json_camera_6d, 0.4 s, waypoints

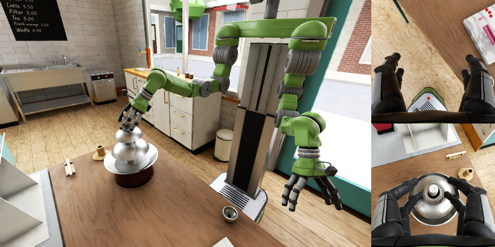R -271 5 753, -59 80 11, -43 -42 80, 57, tips 18 -37 146, 18 37 147, -18 31 149, -18 -30 149. L 402 259 542, 1 100 -5, -100 1 -4, 126, tips 18 74 147, 18 -74 147, -18 -74 147, -18 74 147. Base. Camera 642, 1 -89 -46
{"right": {"position": [-0.271, 0.005, 0.753], "rotation": [-0.686, -0.428, -0.589, -0.426, -0.420, 0.801], "gripper": 0.057, "thumb": [0.018, -0.037, 0.146], "index": [0.018, 0.037, 0.147], "middle": [-0.018, 0.031, 0.149], "ring": [-0.018, -0.030, 0.149]}, "left": {"position": [0.402, 0.259, 0.542], "rotation": [0.037, -0.049, -0.998, -0.999, 0.007, -0.037], "gripper": 0.126, "thumb": [0.018, 0.074, 0.147], "index": [0.018, -0.074, 0.147], "middle": [-0.018, -0.074, 0.147], "ring": [-0.018, 0.074, 0.147]}, "base": [0.000, 0.000, 0.000]}

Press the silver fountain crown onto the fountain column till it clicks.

{"right": {"position": [-0.270, 0.005, 0.753], "rotation": [-0.685, -0.429, -0.589, -0.426, -0.420, 0.801], "gripper": 0.083, "thumb": [0.018, -0.049, 0.146], "index": [0.018, 0.049, 0.147], "middle": [-0.018, 0.047, 0.147], "ring": [-0.018, -0.048, 0.147]}, "left": {"position": [0.402, 0.259, 0.542], "rotation": [0.035, -0.044, -0.998, -0.999, 0.002, -0.035], "gripper": 0.126, "thumb": [0.018, 0.074, 0.147], "index": [0.018, -0.074, 0.147], "middle": [-0.018, -0.074, 0.147], "ring": [-0.018, 0.074, 0.147]}, "base": [0.000, 0.000, 0.000]}
